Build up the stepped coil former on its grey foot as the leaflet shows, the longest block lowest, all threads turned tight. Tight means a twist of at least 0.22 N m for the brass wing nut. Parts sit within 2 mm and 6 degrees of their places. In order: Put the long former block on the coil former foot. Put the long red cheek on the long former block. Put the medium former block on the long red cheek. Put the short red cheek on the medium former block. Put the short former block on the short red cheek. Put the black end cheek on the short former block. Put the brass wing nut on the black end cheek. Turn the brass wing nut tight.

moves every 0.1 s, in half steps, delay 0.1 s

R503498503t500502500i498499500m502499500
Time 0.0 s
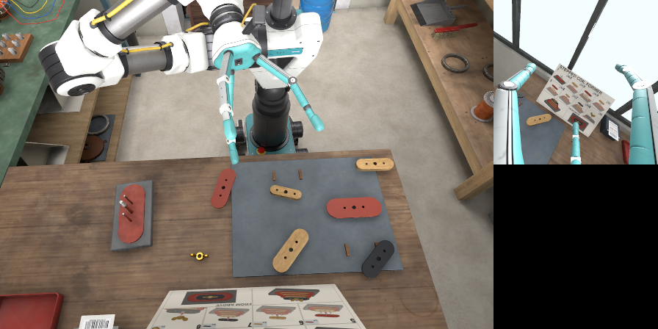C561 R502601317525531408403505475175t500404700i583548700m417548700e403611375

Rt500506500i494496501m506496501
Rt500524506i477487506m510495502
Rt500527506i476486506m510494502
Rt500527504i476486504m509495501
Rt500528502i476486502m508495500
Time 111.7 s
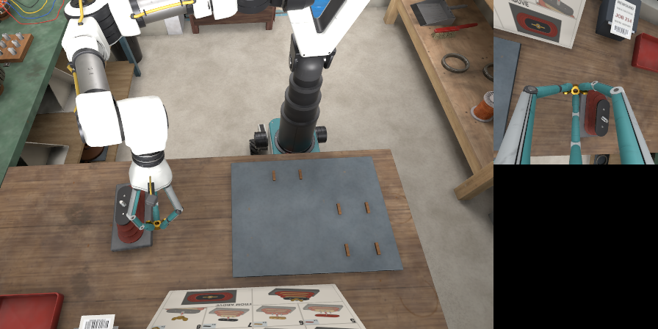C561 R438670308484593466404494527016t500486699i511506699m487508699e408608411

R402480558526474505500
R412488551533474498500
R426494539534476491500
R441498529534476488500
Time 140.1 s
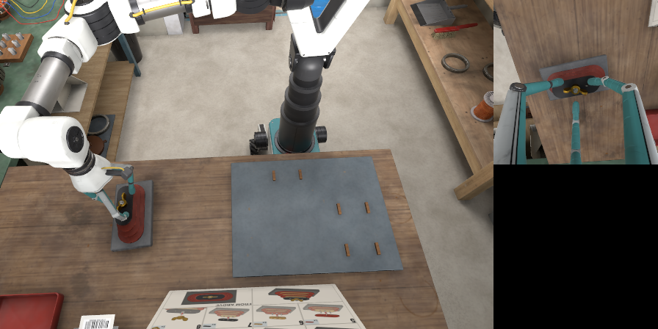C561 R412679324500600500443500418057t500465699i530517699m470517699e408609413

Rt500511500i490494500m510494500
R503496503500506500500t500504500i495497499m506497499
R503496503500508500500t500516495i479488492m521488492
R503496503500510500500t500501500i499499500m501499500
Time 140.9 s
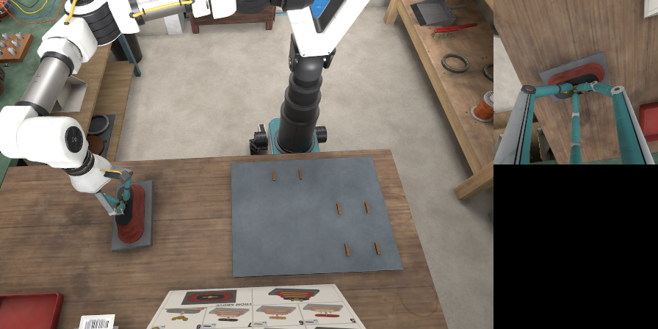C561 R412679324501600500433501425019t500483698i513507698m486508698e408609413

R501496501499566501500t500498501i503502501m497502501
R500496503499588501500m500499500
R501496504500608500500t500501500
R500498503500622500500i498501500e499494499
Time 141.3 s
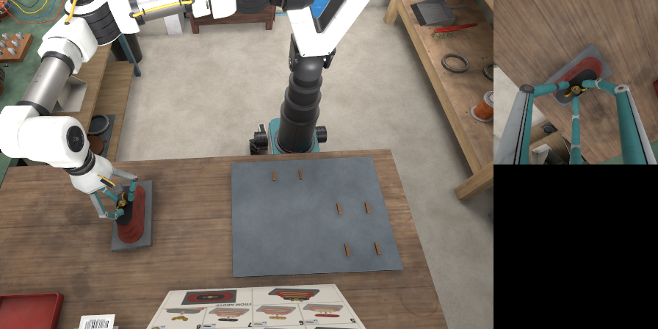C561 R413679324500600500409500459032t500478700i521510700m480511700e408609413

R500498503500630500500m501500500
R500496503500634500500i496501500
R500498506500634500500
R500498506500634500500i495502499
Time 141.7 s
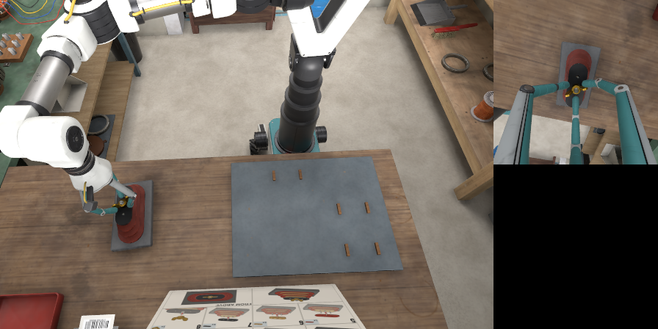C561 R412679324500600500406500534032t500478700i521510700m481511700e407608414

R503498506500634500500
R504496504500634500500
R504498504500634500500i495501499
R504496504501634501500
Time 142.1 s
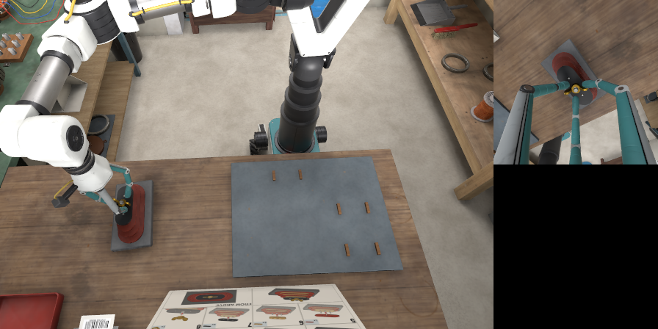C561 R412679324500600500458500591031t500478700i520511700m481511700e407608414

R504496504501634501500
R504496501500634500500i495501499
R504498501500634500500
R504496501500634500500
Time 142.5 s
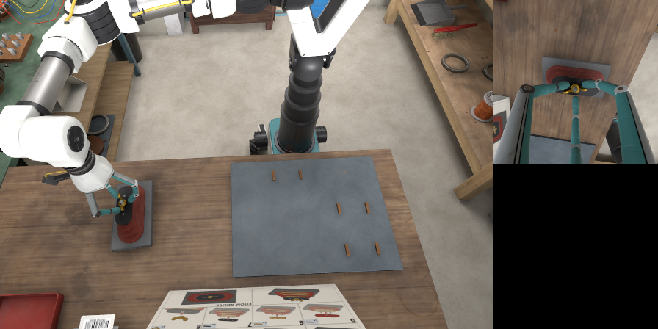C561 R412679324500600500536500593031t500478700i519511700m481511700e407609414

R504496501500634500500i495501499
R504496501500634500500e500498494
R504498501500634500500
R504496501500634500500i496501499
